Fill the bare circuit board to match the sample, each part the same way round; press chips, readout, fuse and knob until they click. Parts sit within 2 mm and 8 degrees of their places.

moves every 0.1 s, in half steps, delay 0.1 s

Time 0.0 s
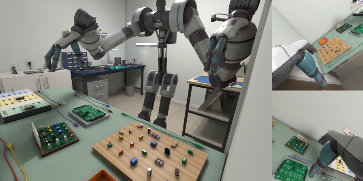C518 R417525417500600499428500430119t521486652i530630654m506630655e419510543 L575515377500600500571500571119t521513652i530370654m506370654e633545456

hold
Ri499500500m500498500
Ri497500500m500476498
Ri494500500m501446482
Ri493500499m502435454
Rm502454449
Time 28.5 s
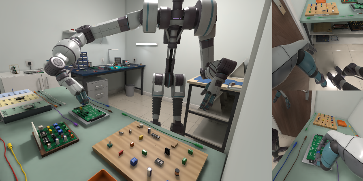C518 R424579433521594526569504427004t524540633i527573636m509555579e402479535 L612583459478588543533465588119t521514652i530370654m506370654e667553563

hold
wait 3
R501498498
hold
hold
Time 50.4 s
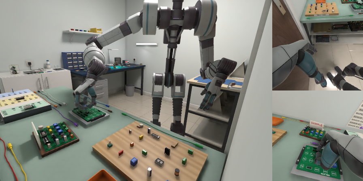C518 R438580415523594474426500433001t524542633i527574636m509554590e412499554 L612583459478588543533465588119t521514652i530370654m506370654e667553563

R589494447e534582451
R605498440e545596438
R612498434e557602430
R614500433e566602425
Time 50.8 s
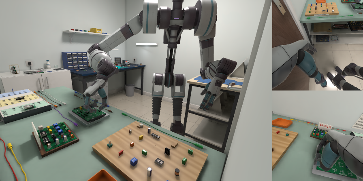C518 R457579404523594474425500433004t524541633i527576635m509554593e421518543 L612583459478588543533465588119t521514652i530370654m506370654e667553563

R615498431e572596419
R613502435e575588418
R614498433e578578415
R614500433e581568413
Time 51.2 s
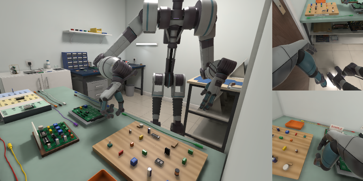C518 R481579390523594474425500433004t524541633i527576635m509554593e436536526 L612583459478588543533465588119t521514652i530370654m506370654e667553563

R614500433e585560413
R613500435e587552414
R615500435e589546414
R613500435497500501500e591538415
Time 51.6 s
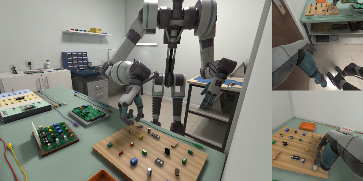C518 R504579376523594475425500433004t524541633i527576635m509554593e454547507 L612583459478588543533465588119t521514652i530370654m506370654e667553563

R614498433e591530415
R614498433t500501500e593522416
R613500435e595514417
R605500440e588508427
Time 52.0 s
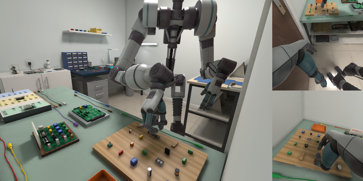C518 R527579363523594474425499433003t524541633i527576635m509554593e473552490 L612583459478588543533465588119t521514652i530370654m506370654e667553563

R589500449e577502440
R569504460e560500455
R550506470e545500468
R533512483e529500481
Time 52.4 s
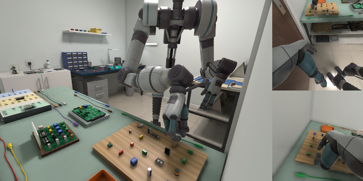C518 R543580353522594474425499433003t524542633i527576635m509554593e486552480 L612583459478588543533465588119t521514652i530370654m506370654e667553563

R517514489
R507510494
hold
hold
